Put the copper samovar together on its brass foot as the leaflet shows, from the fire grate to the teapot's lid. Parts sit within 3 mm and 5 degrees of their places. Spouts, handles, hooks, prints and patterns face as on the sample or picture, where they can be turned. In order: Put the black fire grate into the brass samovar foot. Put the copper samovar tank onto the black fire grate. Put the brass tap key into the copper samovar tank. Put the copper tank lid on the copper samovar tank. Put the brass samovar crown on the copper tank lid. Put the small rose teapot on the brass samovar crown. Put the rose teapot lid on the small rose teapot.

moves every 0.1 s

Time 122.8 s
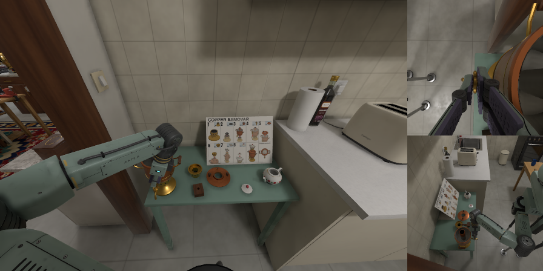C535 R450620340462593498495500600006e420552269

R500500500
hold
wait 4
R500499500500500500510
R500499500500500500507
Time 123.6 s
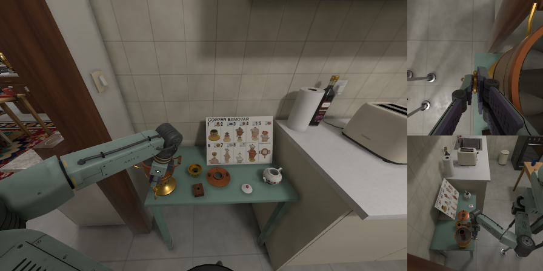C535 R450620340462593498495500600007e420552269

R500499500
R500497500
R500487500
R502478500500499500500
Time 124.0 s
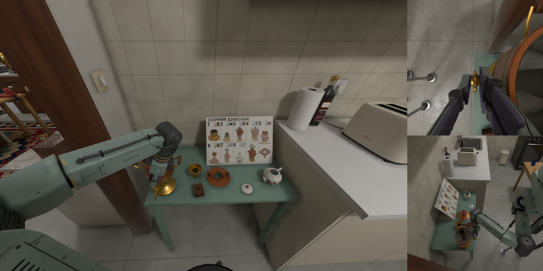C535 R450617340462593498495500600013e421551268

R509480499501494499500
R516488498501488498540
R520497497501484498540e506494513
R524503497502482498540e507495515
